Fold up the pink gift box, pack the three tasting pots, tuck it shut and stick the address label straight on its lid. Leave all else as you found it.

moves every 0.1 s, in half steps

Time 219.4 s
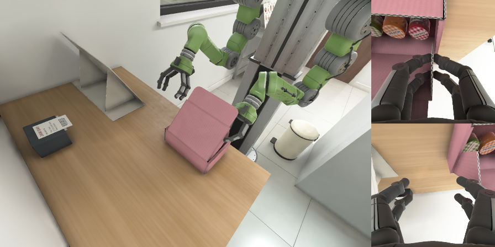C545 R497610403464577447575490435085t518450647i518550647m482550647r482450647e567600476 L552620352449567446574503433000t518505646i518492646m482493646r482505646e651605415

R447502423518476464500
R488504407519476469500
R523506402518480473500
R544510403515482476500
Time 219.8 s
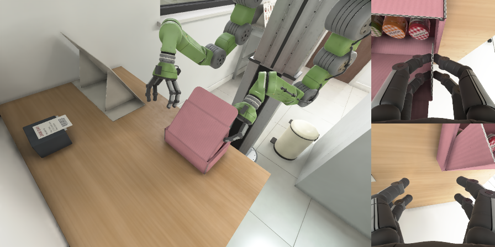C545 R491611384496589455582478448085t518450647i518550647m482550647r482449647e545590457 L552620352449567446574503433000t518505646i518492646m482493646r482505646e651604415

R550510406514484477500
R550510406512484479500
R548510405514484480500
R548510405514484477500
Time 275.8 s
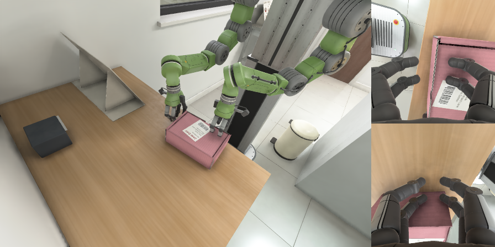C545 R507646401517598488558500582024t518479647i518520647m482520647r482480647e550588464 L554636378502599488450490414046t518531631i518469631m482469631r482531630e624588411

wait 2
Lr500500502
hold
R503498500
L503506503
R504498499 L501506504
L500506506r500501503
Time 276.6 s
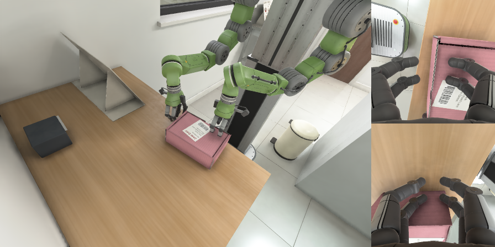C545 R508646400517598488558500582024t518479647i518520647m482520647r482480647e550588463 L554636378502599488450490414046t518531631i518469631m482469631r482531630e624588411

L498506507
R501500499 L498508507
R504500499 L498508507
R504500499 L498508507
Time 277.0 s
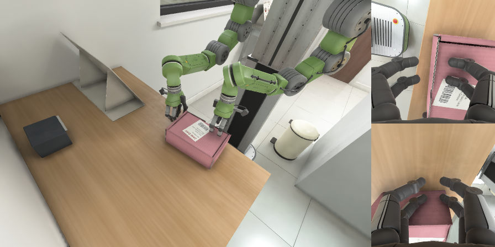C545 R508646400517598488558500582024t518479647i518520647m482520647r482480647e551588463 L553636378502599487450490414046t518531631i518469631m482469631r482531630e624588411

R504500499 L497508508
R506500497 L494508508
L493508510
R507500496 L493508513r500502503
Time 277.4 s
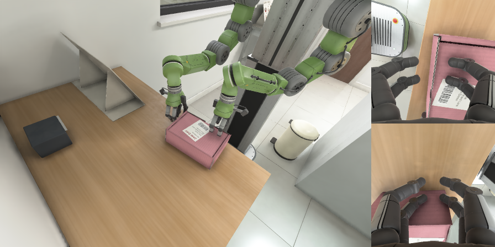C545 R508646400516598488557500582024t518479647i518520647m482520647r482480647e551588463 L553636378502599487451490413046t518531631i518469631m482469631r482530630e623588411

R509500495 L493508513
L493508513
hold
Rr500499499
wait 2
Rr500499500 L491508511
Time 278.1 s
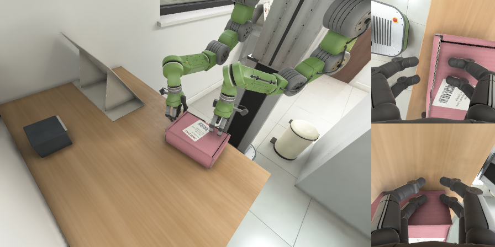C545 R508646400516598489557500582024t518479647i518520647m482520646r482480646e551588463 L553636378502599487452489413046t518531631i518469631m482469631r482531630e623589411

R510500493 L490508512r500501504
Rm500501500 L488508514
R513500493
R514500492r500499501 L488508514
L488508517
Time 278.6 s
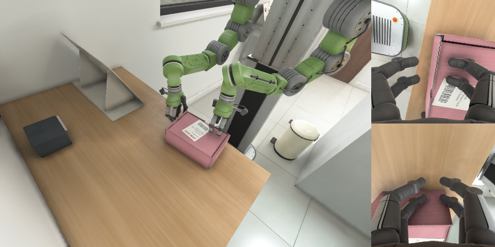C545 R508646400515598489557500582024t518479647i518520647m482520646r482480646e551588463 L553636378502599487453489413046t518531631i518469631m482469631r482532631e623589411

hold
Lr500500503
Lr500499503
Rm500500501 L488508514
hold
R511500495 L493508510r500498503
R509500497 L497508506
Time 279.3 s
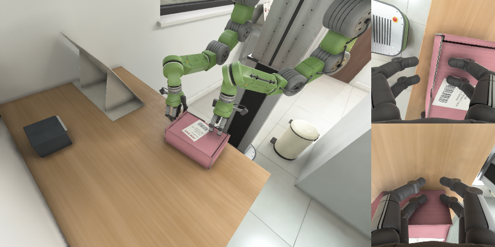C545 R508646400515598489557500582024t518479647i518520647m482520647r482480646e551588463 L553636379502599487453489413046t518531631i518469631m482469631r482532631e623589411

R503500500r500499501 L501506501
R498500504 L506506500r500498502
R493496507r500499501e496490501 L510504499e499500499
R490488510 L511500497
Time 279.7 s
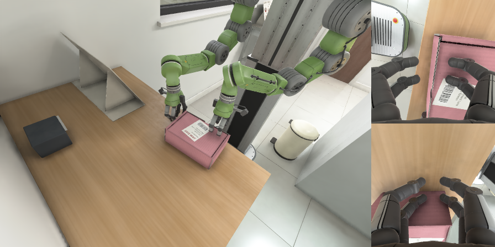C545 R507646401517598488558500582024t518479647i518520647m482520647r482479647e550588463 L553636378502599488451490414046t518531631i518469631m482469631r482531631e623589411

R491468508r500501500 L511496497
R496450507r500501499e496494498 L509494497501502499500r500500501e501486499
R496430504 L504494496501514499500r500501500
R501424501501500501500t500503500i500497500m500496500r500505500 L503498492501528501500r500501498
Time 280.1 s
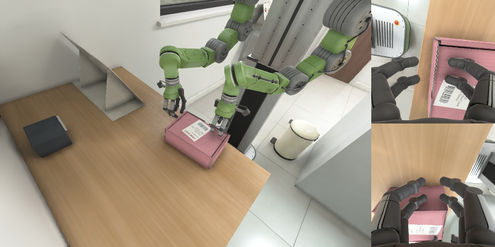C545 R505636402517598488558500582024t518479647i518520647m482520647r482480647e549585463 L554635377502599488446491416046t518531631i518469631m482469631r482530633e624587411

R522434488507498510500t500504499i500495499m500494498r500506499 L503500492501534501500
R545450472514498517500t500515494i500479491m500478490r500521491 L505500490500534503500
R561470459518500522500t500502499i500498499m500498499r500502499 L503500494500522503500
R566488454518500525500t500509497i500487495m500487495r500514495 L503500497
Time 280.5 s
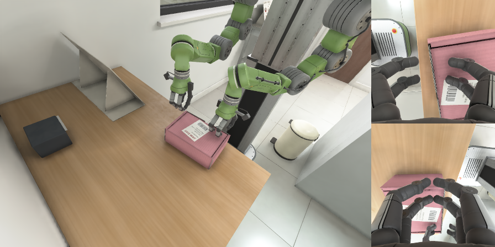C545 R512625397506600496557500582001t518490643i518507642m482507642r482493643e553581460 L555635375498599489429491430046t518531631i518469631m482469631r482531631e626587411

R556512461515500522500t500495503i500508504m500508504r500492504 L501498499500500500500
R538528473511500514500t500502500i500496500m500496500r500504499
R517532489t500495503i500509504m500508504r500492503
R506526500i500506502
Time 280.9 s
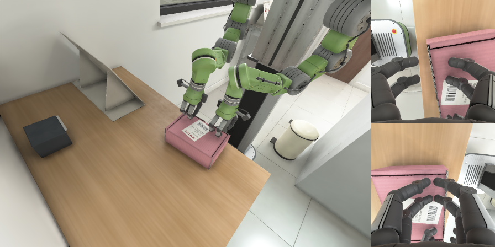C545 R520630391494600504557500582005t518488645i518509645m482509645r482492644e557582457 L555635375498599489429491430046t518531631i518469631m482469631r482531631e626587411

R501520501m500506502 L501504504
R501520501 L501506504
R503524503 L501508501
R503528503m500502501r500496502 L499508499
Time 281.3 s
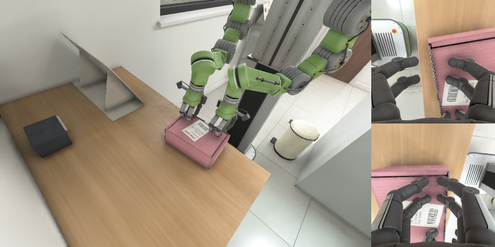C545 R520632391494600503557501582013t518485647i518515646m482514645r482488645e557583457 L555636376498599489429491430046t518531631i518469631m482469631r482531631e626587411

Rr500495503
R503528503t500499500m500502502r500494503
Rr500493503
Rm500501503r500492504
Lr500501501
Rt500498500r500491504 L500506500
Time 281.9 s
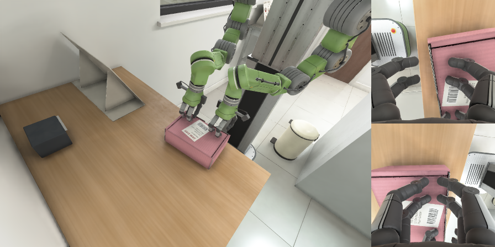C545 R520632391495600502557501582013t518486646i518515646m482514645r482488645e557584457 L555636376498599489430490430046t518531631i518469631m482469631r482531630e626587411

Rm500502503r500490504 L497506500
Rm500503504r500490505 L496506501r500501502
Ri500499500m500502502r500494503 L494506503
Rt500505498i500493497m500495499r500503499 L494506503
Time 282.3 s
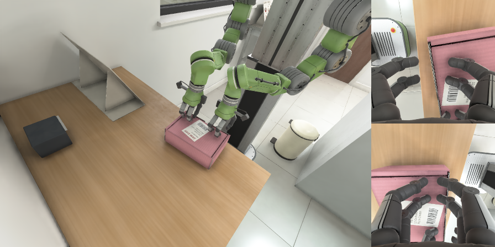C545 R520632391495600502557501582015t518484646i518515646m482514645r482488645e557584457 L554636376498599488430490430046t518531631i518469631m482469631r482530630e625587411

R504528502t500510497i500487495m500489496r500510497 L494506503
Rt500511496i500485494m500485495r500514495 L493506504
R504524502t500508497i500489495m500487496r500512496 L493506507r500503503
R506522503t500503499i500496499m500494499r500504499 L493506510
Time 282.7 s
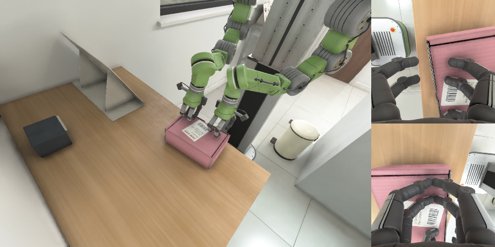C545 R521633390494600502557501582000t519493643i518505642m482507642r482495642e557584457 L553636376498599488430490429046t518531631i518469631m482469631r482529629e625587411

Rt500500501i500500501m500498501r500500501 L490506512r500505504
Rt500498501i500502501m500501502r500498502
Rt500497502i500504502m500502503r500496503 Lr500506504
Rt500496502i500504501m500504503r500495503 Lr500507504
Rt500495502i500504501m500505503r500494503
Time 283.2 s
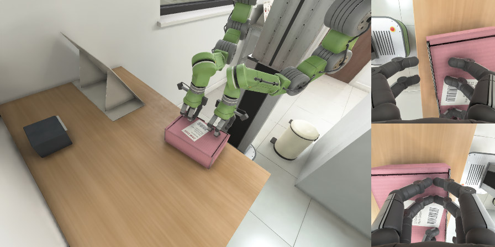C545 R521633390494600502557501582000t519492644i518508644m482506642r482494642e557584457 L553636376497599488431490429046t518531631i518469631m482469631r482528629e625588411

Ri500505502m500506504r500493504 Lr500508504
R504526504t499495502
R504528504m500507504r500493504 L490506510r500509505
R504530504t500495502i500504502 L488504511
R504530504504500499500 L487504510r500509505
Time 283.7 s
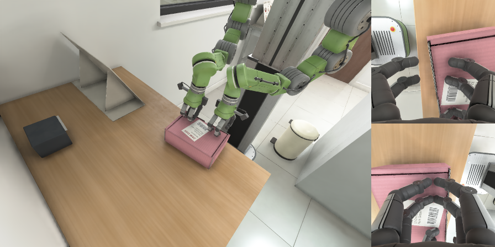C545 R521633390493600502557502582002t519491644i518509644m482507642r482494642e557584457 L553636377497599488431490428046t518531631i518469631m482469631r482530630e625588411

Ri500505502 L486502511r500509504
Rr500493504 L484502509r500510504
L484500509
Rm500507504 L486498508
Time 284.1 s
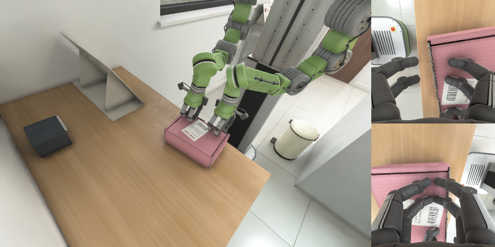C545 R521633390493600502558502582003t519490644i518510644m482507642r482494642e557584457 L553636377498599488431490428046t518531631i518469631m482469631r482530631e624587411

L486498508r500510503
L486496508
L484494507r500510502
L484494507
L484492507r500510501
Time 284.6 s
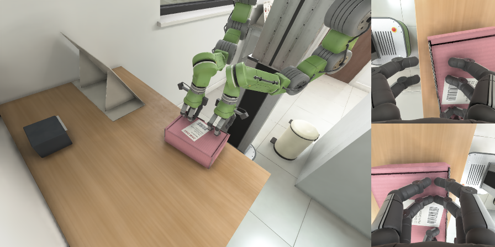C545 R521633390493600503558502582003t519490644i518510644m482507642r482494642e557584457 L553636377499599489431491429046t518531631i518469631m482469631r482531632e624587411

L483490505
L484492507
L493498501r500497498
R501530507i500503502m500506504 L497496497r500492498
